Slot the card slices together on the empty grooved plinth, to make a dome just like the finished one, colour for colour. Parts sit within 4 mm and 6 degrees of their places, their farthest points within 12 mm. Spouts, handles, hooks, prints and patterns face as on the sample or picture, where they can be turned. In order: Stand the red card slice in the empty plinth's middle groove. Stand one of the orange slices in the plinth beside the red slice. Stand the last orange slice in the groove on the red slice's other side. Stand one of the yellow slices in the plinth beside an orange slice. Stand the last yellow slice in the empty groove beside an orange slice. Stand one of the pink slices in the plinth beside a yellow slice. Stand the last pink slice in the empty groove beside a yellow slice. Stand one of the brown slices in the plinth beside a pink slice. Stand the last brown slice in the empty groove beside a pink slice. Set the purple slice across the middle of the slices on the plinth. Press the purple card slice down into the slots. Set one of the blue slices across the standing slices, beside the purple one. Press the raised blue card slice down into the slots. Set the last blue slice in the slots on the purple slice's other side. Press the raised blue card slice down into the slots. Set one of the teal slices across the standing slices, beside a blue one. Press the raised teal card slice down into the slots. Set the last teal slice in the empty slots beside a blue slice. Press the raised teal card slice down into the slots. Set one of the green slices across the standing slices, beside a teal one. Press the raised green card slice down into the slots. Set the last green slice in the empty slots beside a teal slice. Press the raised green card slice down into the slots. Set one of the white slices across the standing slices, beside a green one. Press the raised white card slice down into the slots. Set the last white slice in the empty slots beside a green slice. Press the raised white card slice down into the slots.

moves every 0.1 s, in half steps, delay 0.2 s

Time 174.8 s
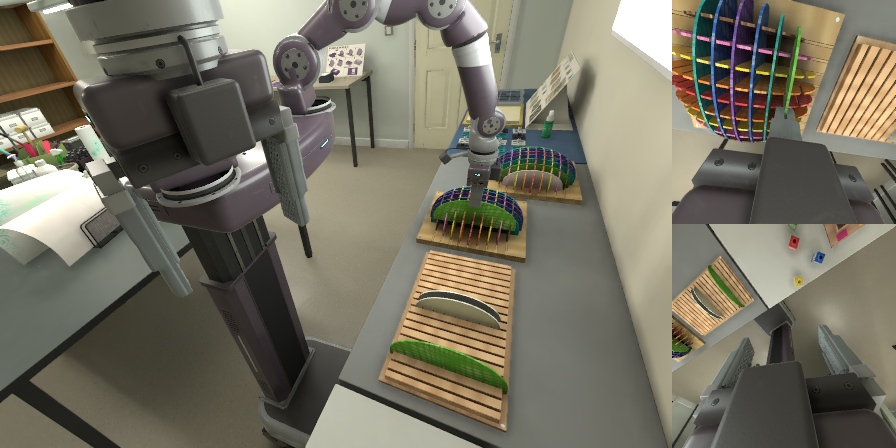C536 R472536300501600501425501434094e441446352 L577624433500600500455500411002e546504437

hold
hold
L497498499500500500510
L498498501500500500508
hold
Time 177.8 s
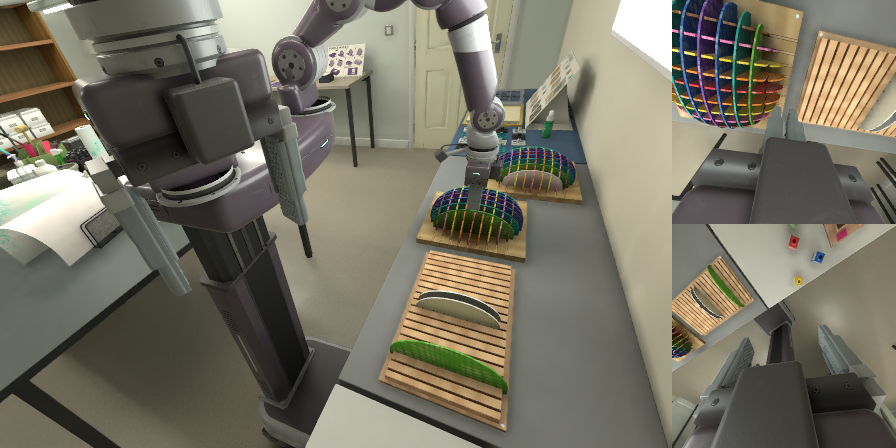C536 R472536300501600500425501434094e440446352 L569615416501600500455501411010e540495425

L449498402
L447498400
L449498399
L450498396
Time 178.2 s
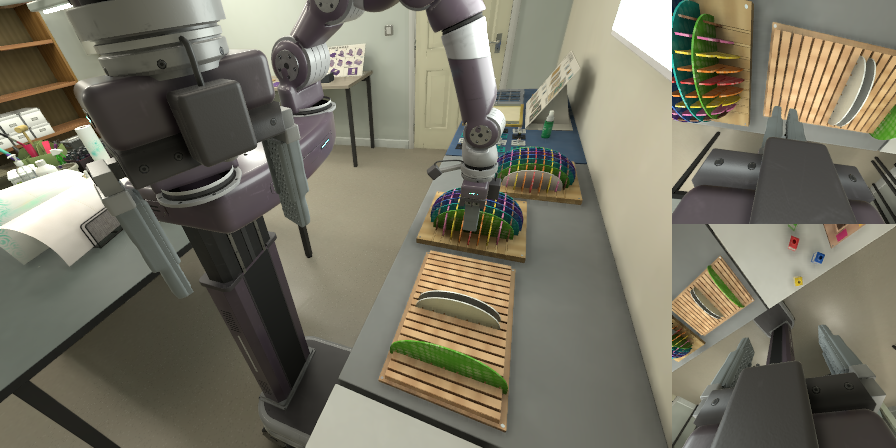C536 R472536300500600500425501434094e441446352 L559614395500600501455501411010e533494410

L449500399
L452498400
L452498400
L449498399
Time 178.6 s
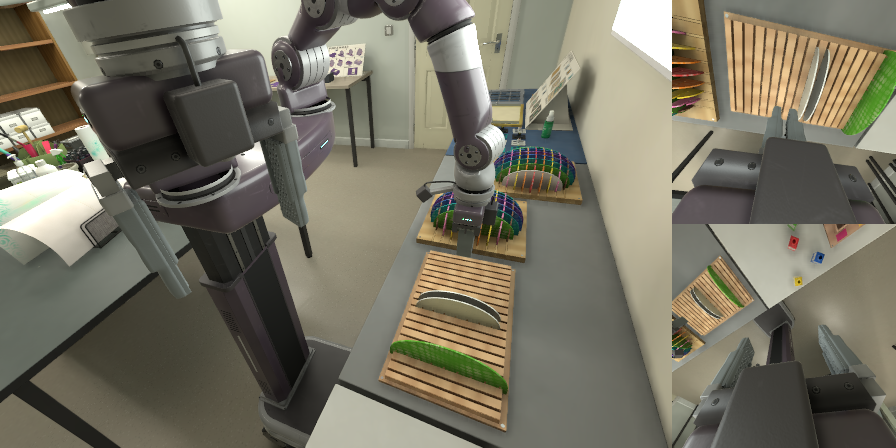C536 R472536300501600500425501434094e441446352 L550614377501600501455501411010e524496397

L449500402
L449500399
L452504404
L458518415
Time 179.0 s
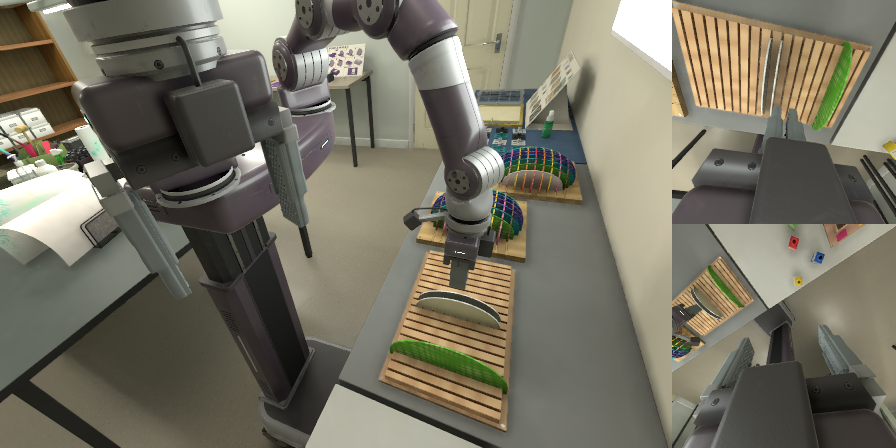C536 R472536300501600500425501434094e441446352 L539614353500600501455501411010e515501386

L466532431
L479544458
L489550481
L497554495
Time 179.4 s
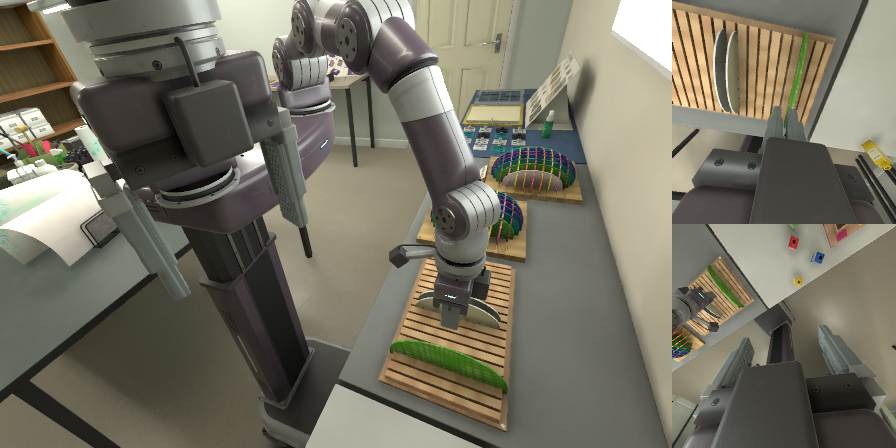C536 R472536300501600501425501434094e441446352 L530618335500600501455501411010e508511378

L498554501
L499546503
L498536501
L498520501
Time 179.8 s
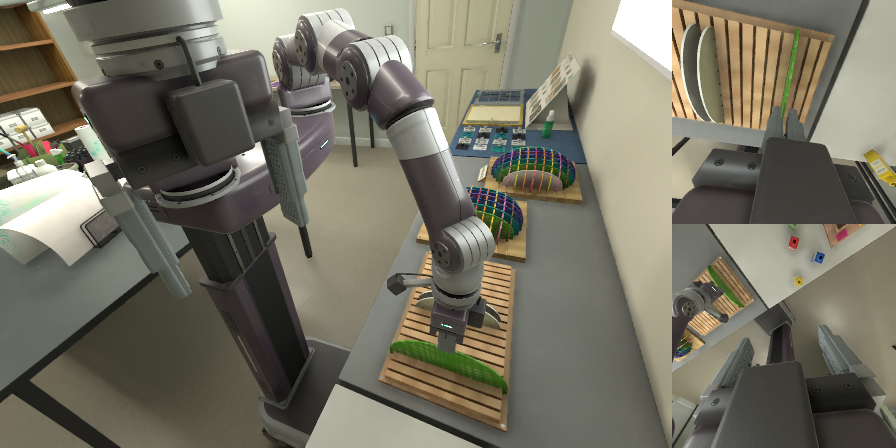C536 R472536300501600501425501434094e440446352 L529629333500600501455501411010e507523376

hold
hold
hold
hold
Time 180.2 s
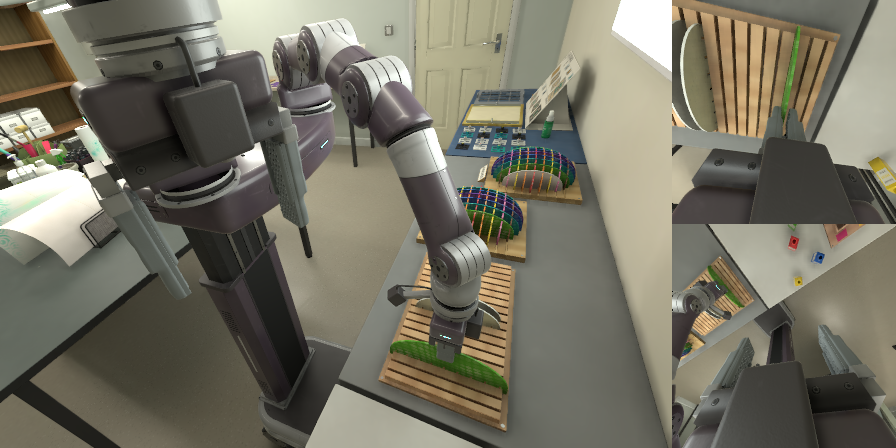C536 R472536300501600501425501434094e440446352 L529634332500600500455500411010e507528377

hold
L501498504
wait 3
L498498504500500500490
hold
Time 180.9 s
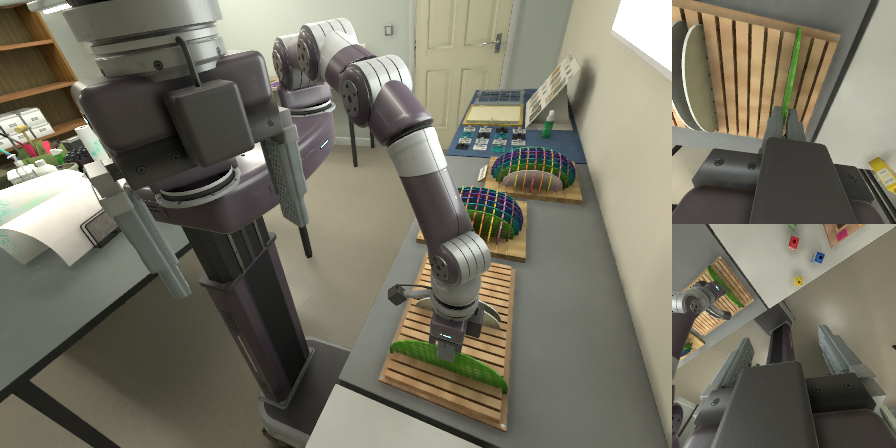C536 R472536300501600501425501434094e440446352 L529634333500600500455500411010e507528377

hold
L499498503
L499488503
L499472503
L499444503
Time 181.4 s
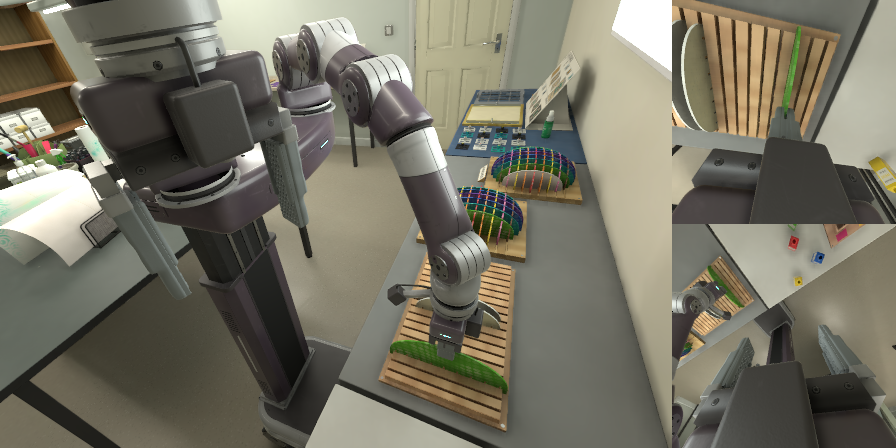C536 R472536300501600501425501434094e440446352 L529634333500600500454500411002e507528377

L499414503
L502398513
L511396531
L524408554
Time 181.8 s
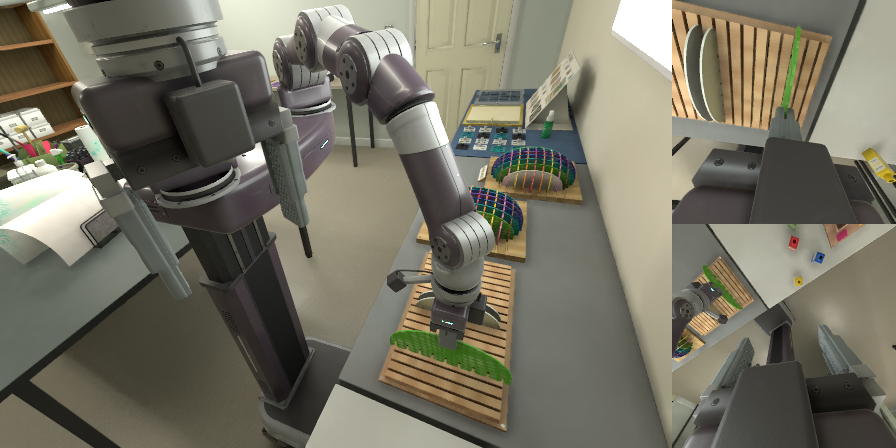C536 R472536300501600501425501434094e441446352 L529624333500600500455500411002e507517377

L535432578
L544458594
Re500502500 L546478601e537450545
L548492603
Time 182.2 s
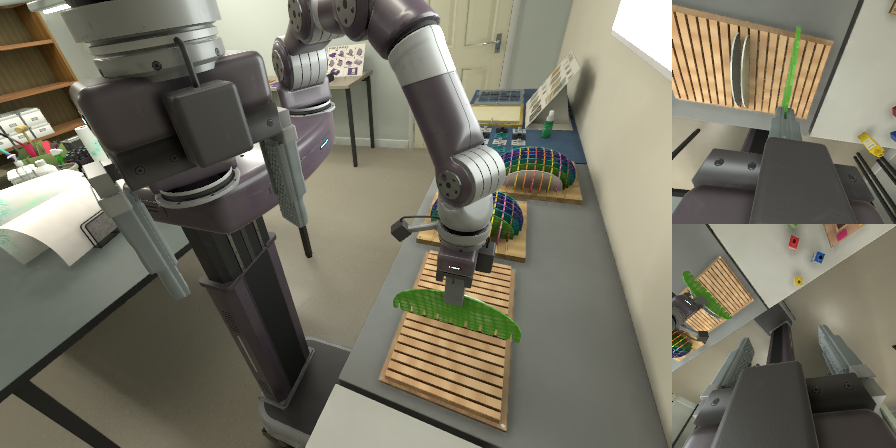C536 R472536300501600501425501434094e441446352 L533606343500600499454500411002e509497384

L548496603
L549498605
L550498606
L550500606
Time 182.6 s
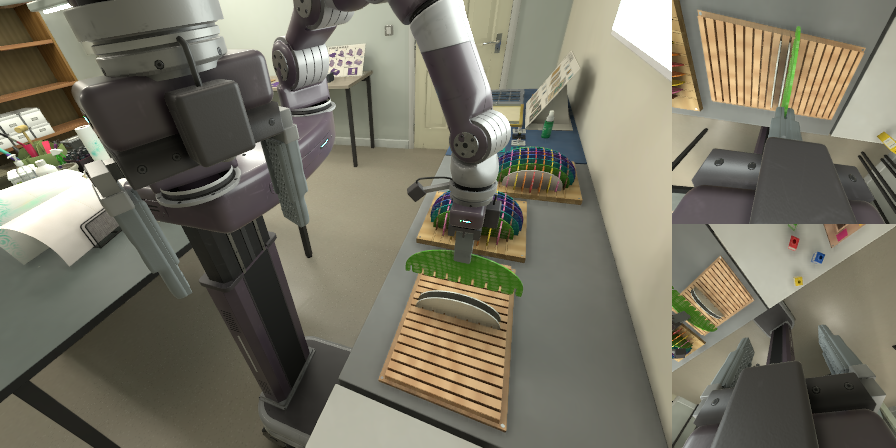C536 R472536300501600501425501434094e441446352 L544603363500600500454500411002e518489394

L550500606
L549498605
L548498603
L549498605
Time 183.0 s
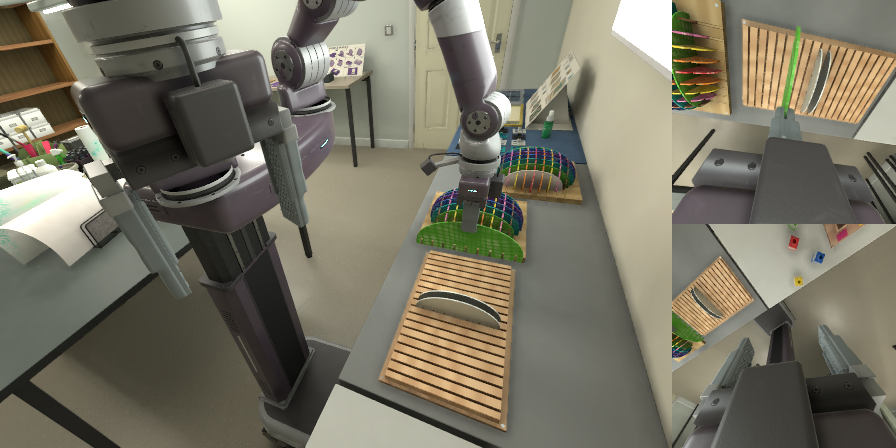C536 R472536300501600501425501434094e440446352 L553603382500600500454500411002e526486406

L549500605
L549500605
L549500605
L550498606
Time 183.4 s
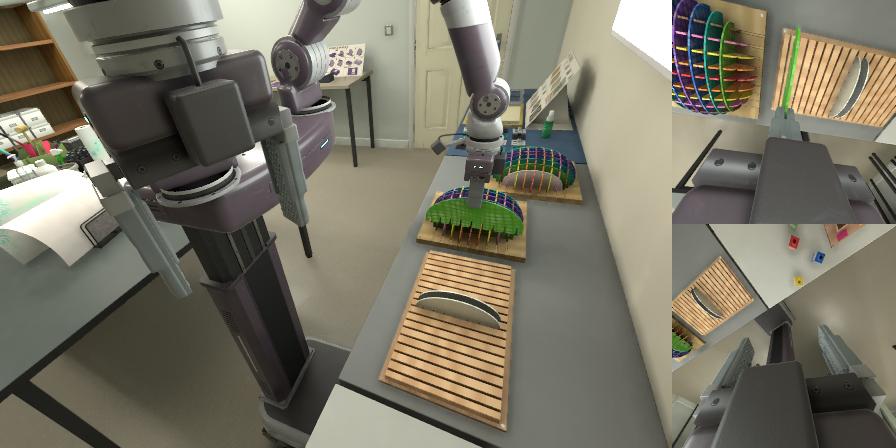C536 R472536300501600501425501434094e440446352 L564603406500600499455499411002e533485420

L550498604
L548500603
L548500603
L549500605
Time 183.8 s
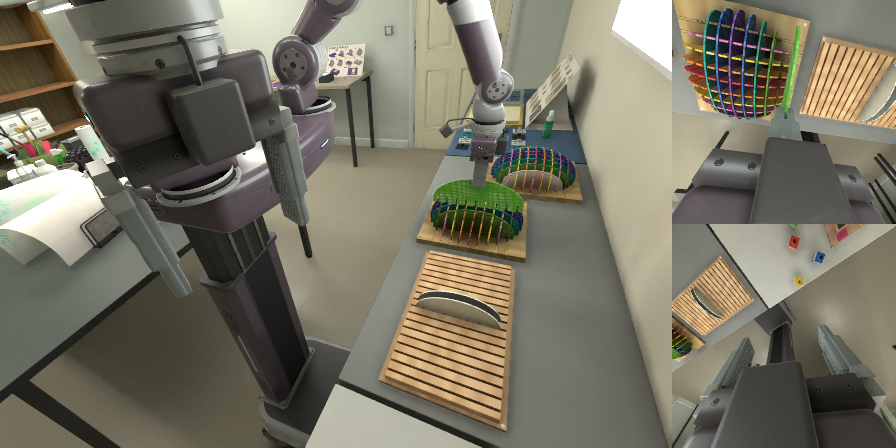C536 R472536300501600501425501434094e440446352 L575603427500600499454499411002e539486434

L549502605
L548510600
L546520597
L537528581
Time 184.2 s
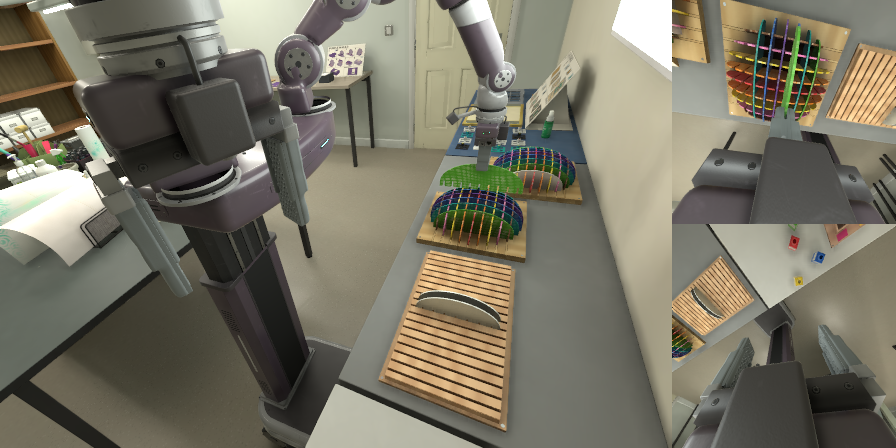C536 R472536300501600501425501434094e440446352 L585603448500600499455499411002e543490448

L524532554
L511526527
hold
L498500501
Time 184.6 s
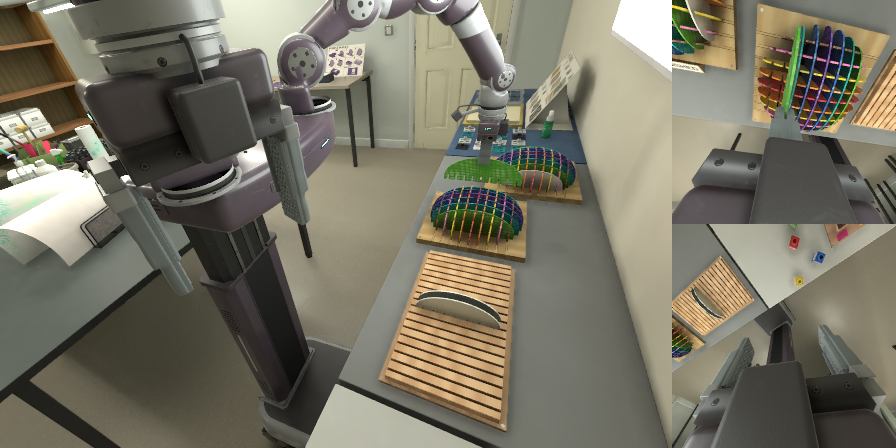C536 R472536300501600500425501434094e440446352 L593609464499600500455499411002e547500457

hold
hold
hold
hold
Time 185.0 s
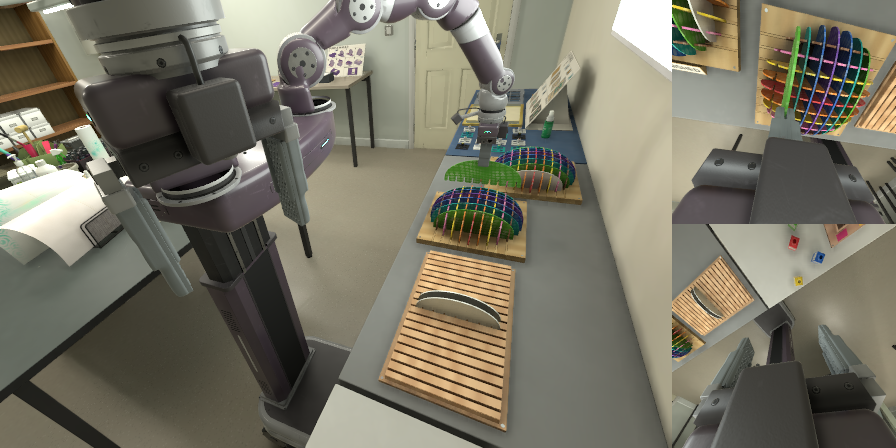C536 R472536300501600500425501434094e440446352 L593610465500600500455500411002e547501458

L499498498
L498498497
hold
hold
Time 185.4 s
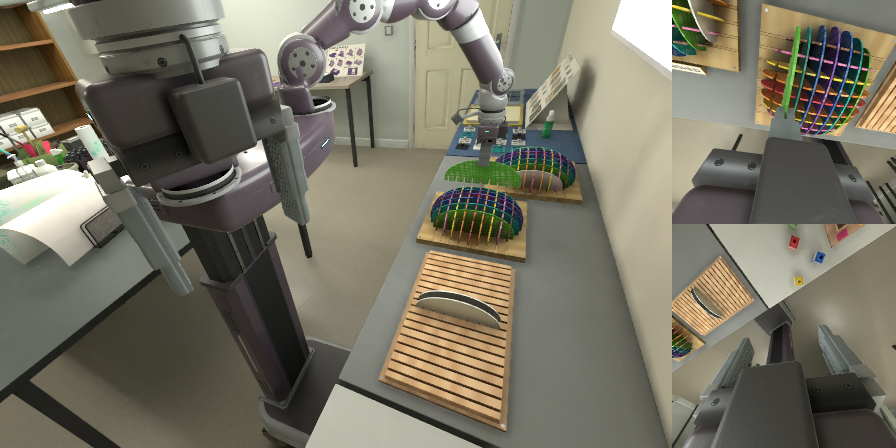C536 R472536300501600500425501434094e440446352 L593611465500600500455500411002e547502458

hold
L497502499
L496508498
L496520498
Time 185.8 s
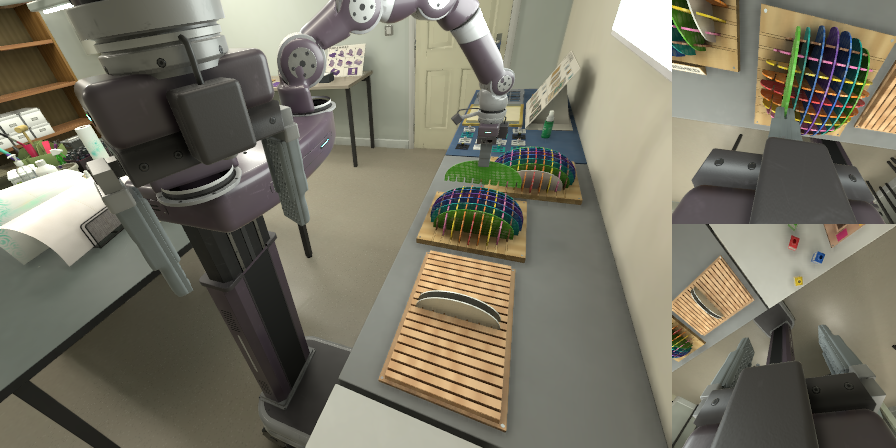C536 R472536300501600500425501434094e440446352 L593611465500600500455500411002e547502458

L497534499
L497552499
L497560499
L497554502
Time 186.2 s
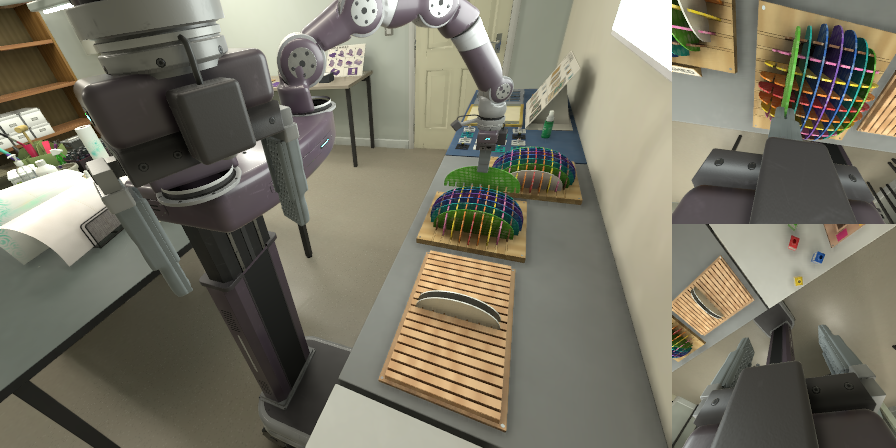C536 R472536300501600500425501434094e440446352 L593616465500600500454500411002e548505458

L497536502
L497518499
L497504499
hold
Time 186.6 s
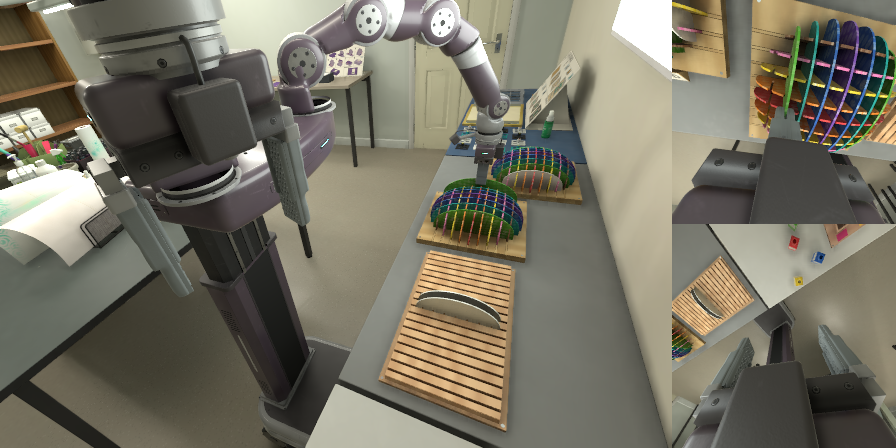C536 R472536300501600500425501434094e441446352 L593625465500600500454500411002e550514458

hold
L497500499500500500510
L497498499500500500508
L498494501
L500478500
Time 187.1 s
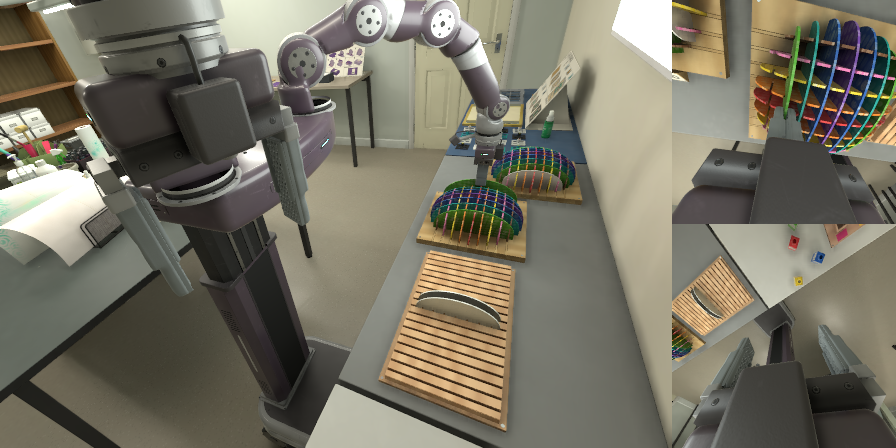C536 R472536300501600500425501434094e440446352 L593626465500600500454500411012e550515458

L501464502
L504468509
L503486519
L504504517
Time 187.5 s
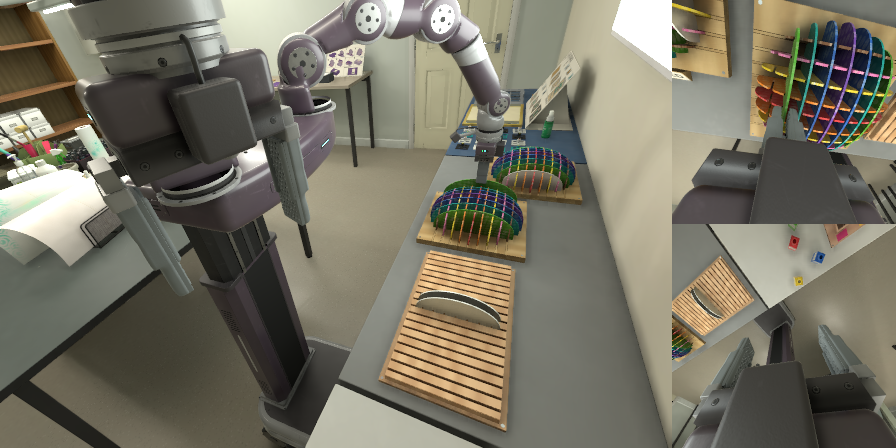C536 R472536300501600500425501434094e440446352 L594623465500600500454500411010e550512458

L502514506
L497526499
L496532498
L496530498
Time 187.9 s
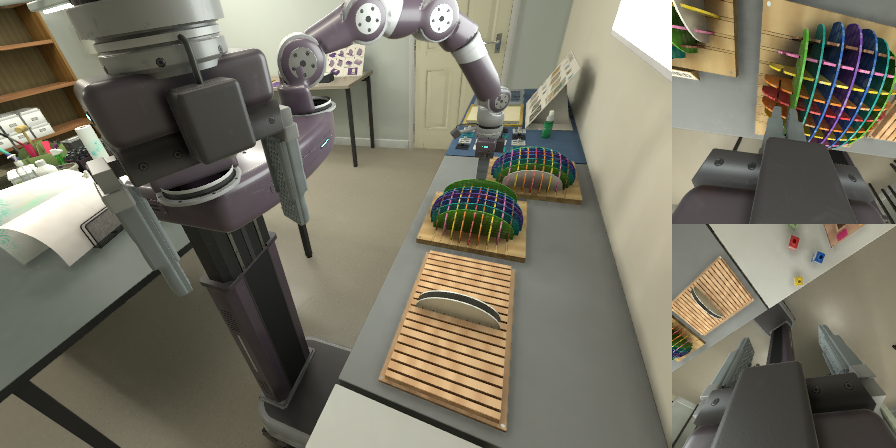C536 R472536300501600500425501434094e440446352 L595622468500600500454500411010e550513460

L497522499
L497514499
hold
hold
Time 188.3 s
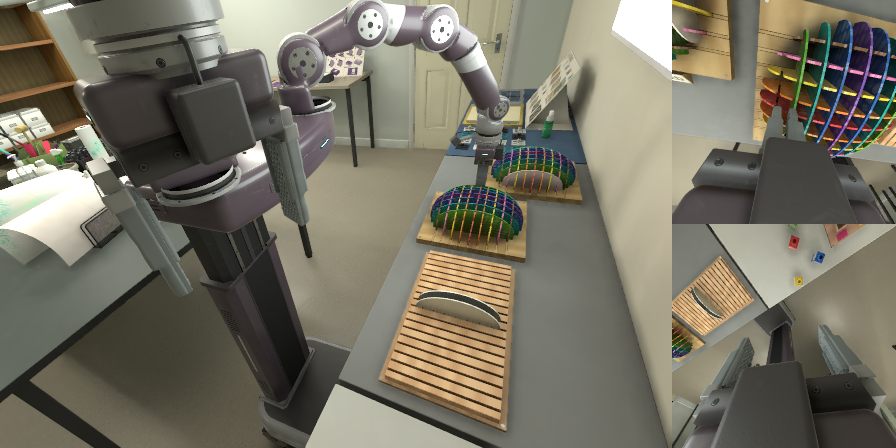C536 R472536300501600500425501434094e440446352 L595628468500600500454500411010e550518460

hold
L499486498
L496468493
L484452470
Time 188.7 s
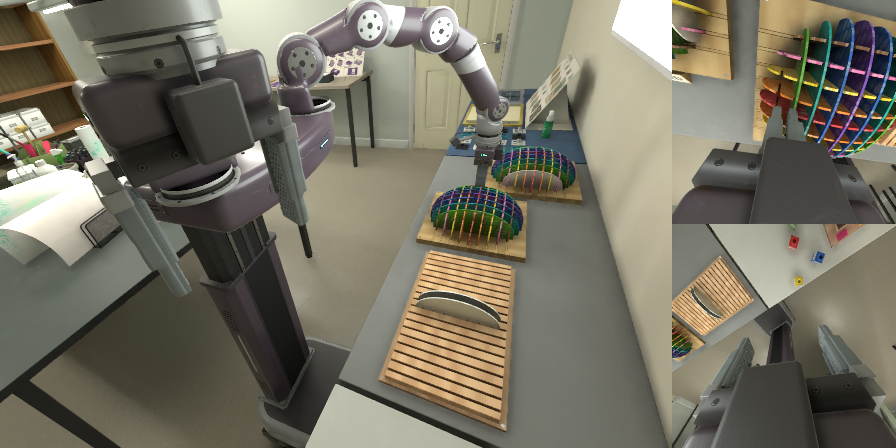C536 R472536300501600500425501434094e441446352 L594628468500600500454500411010e550518460

L469450439
L456464414
L450486404
L448496398
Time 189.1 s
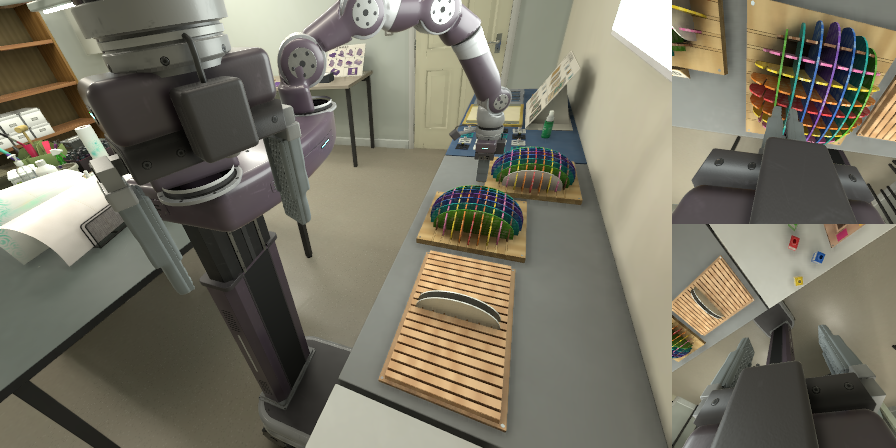C536 R472536300500600500425501434094e440446352 L591619459501600500454501411010e549508456

L448500398
L448500398
L448498398
L448496398
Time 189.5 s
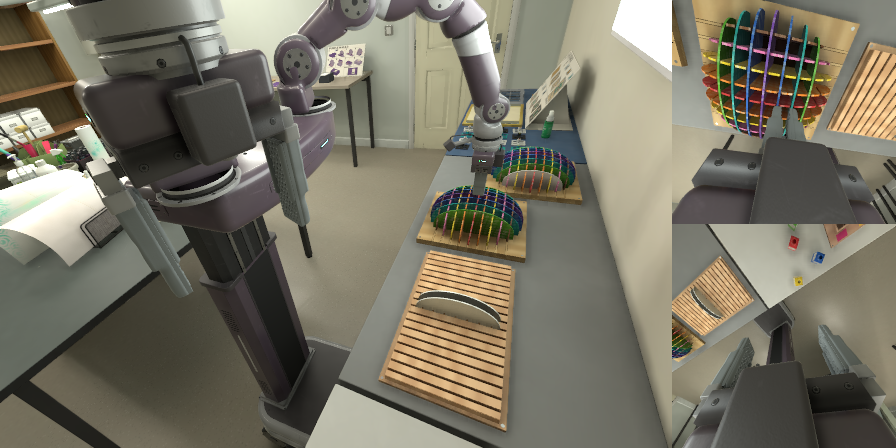C536 R472536300500600500425501434094e441446352 L581619438500600501455501411010e546501442

L449498399
L451498398
L450500396
L448500398
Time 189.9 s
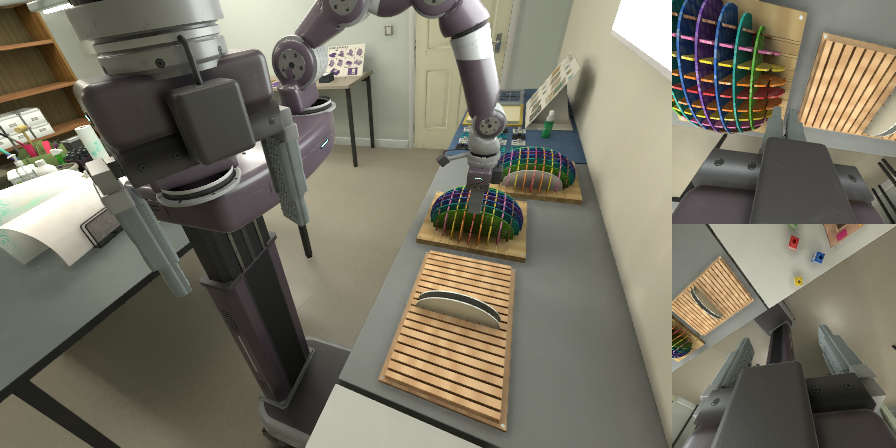C536 R472536300501600500425501434094e440446352 L570619417501600501455501411010e542499427

L449498399
L451498398
L451498398
L448500398
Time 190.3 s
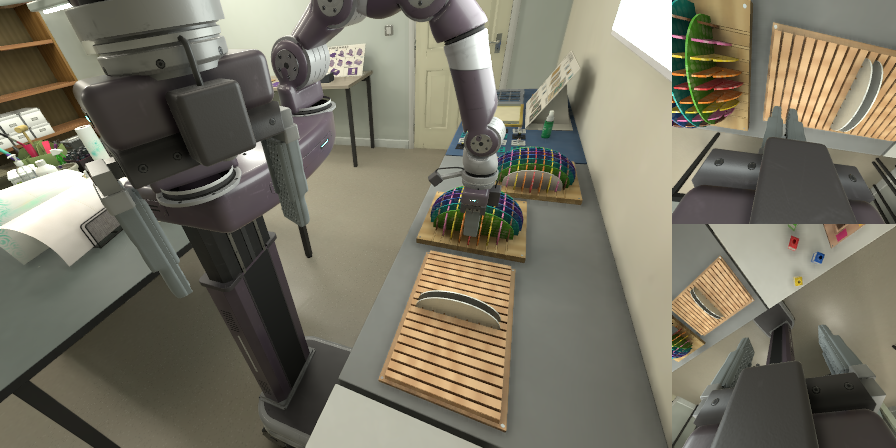C536 R472536300501600500425501434094e440446352 L560619396500600501455501411010e535498412

L449502399
L455510408
L464520421
L475538452
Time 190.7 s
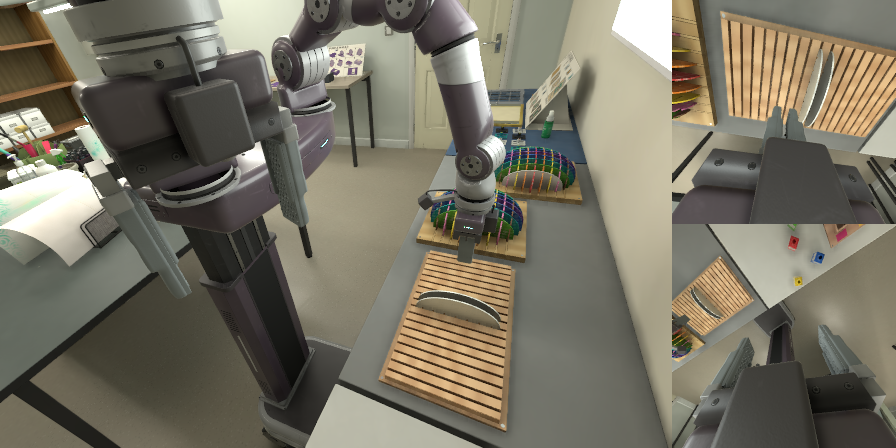C536 R472536300501600500425501434094e440446352 L550619375501600501454501411010e526500398

L487550477
L496554493
L498554501
L499546503497500499500
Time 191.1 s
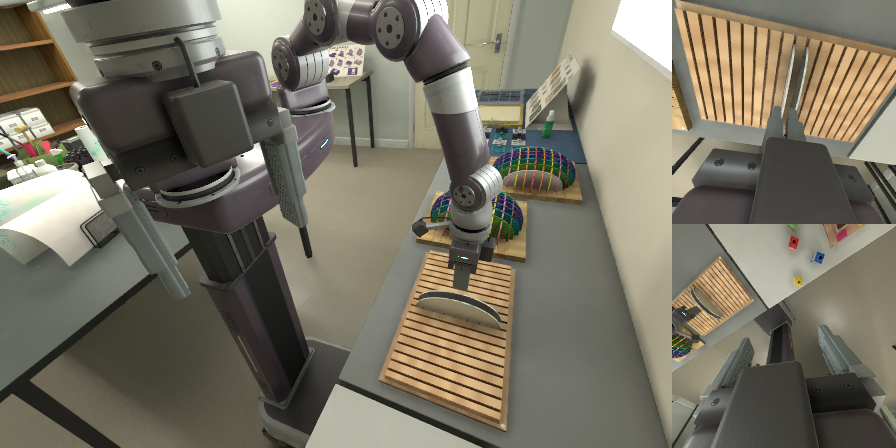C536 R472536300501600501425501434094e440446352 L546626365500600501455501411010e522508391

L499538503
L499520503
L499506503
hold
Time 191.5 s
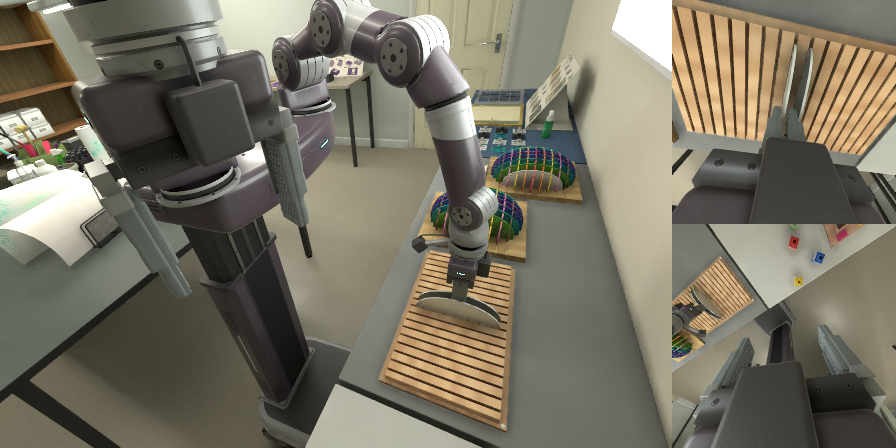C536 R472536300501600501425501434094e440446352 L546637365500600500455500411010e523518390

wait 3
L499498503
hold
hold
L499498503500500500490
hold
hold
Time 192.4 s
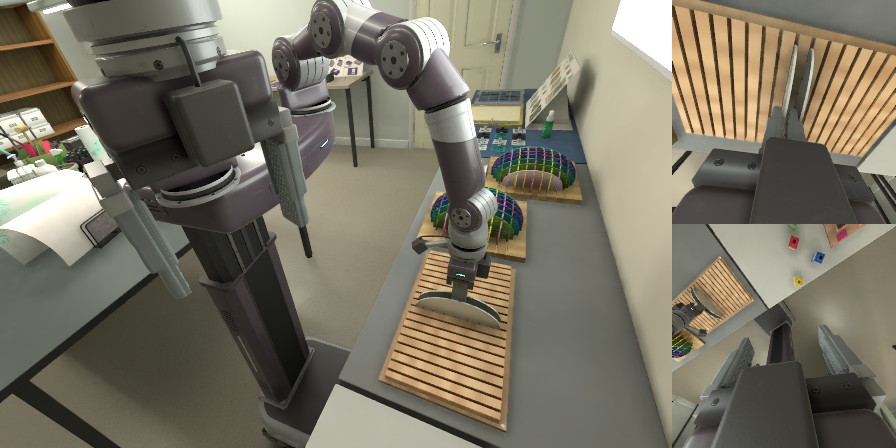C536 R472536300501600501425501434094e440446352 L546637365500600500455500411010e523519390

hold
L499490503
L499474503
L499448503
L498418504
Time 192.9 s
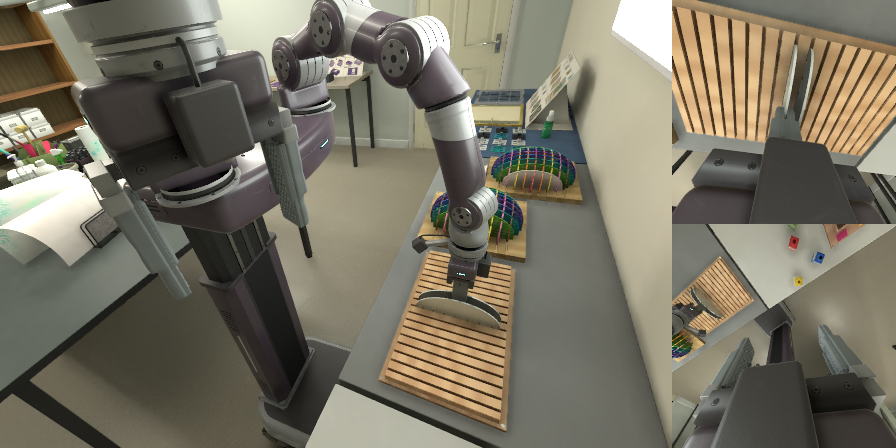C536 R472536300501600501425501434094e440446352 L546636365500600500455500411002e523518390

L501402512
L508398526
L520412547
L532432570
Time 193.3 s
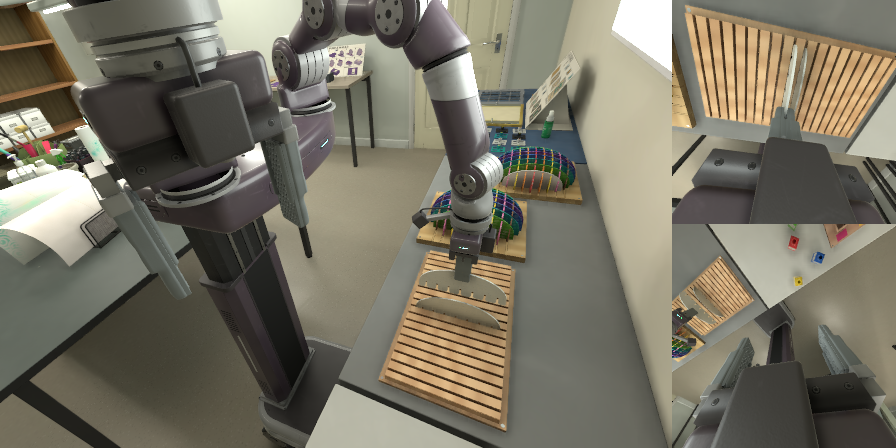C536 R472536300501600501425501434094e440446352 L546619367501600500454500411002e522504392

L540456589
L545476600
L546488601
L546496601
